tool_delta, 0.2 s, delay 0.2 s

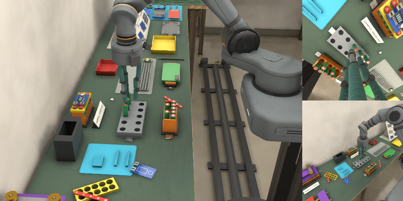R -74 652 1055, 1 100 0, -100 1 8, 30. Base. Camera 762, 0 54 84, 100 0 0

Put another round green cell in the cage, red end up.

R502516510499500500500 B500500500
